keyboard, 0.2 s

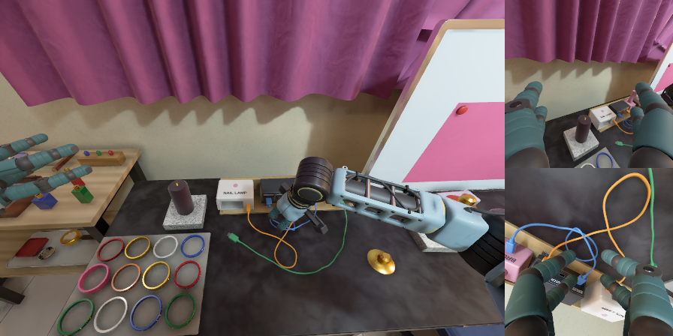R 96 471 330, -9 95 29, -79 11 -60, 31, tips 19 -24 131, 19 23 131, -19 23 131, -19 -24 131. L -326 197 261, 51 7 86, 85 -16 -49, 112, tips 19 66 131, 19 -66 131, -19 -66 131, -19 66 131. Base. Camera 557, 0 66 75, 100 0 0

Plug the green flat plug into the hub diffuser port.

R> a48 f2 s12 k8 q7 l4
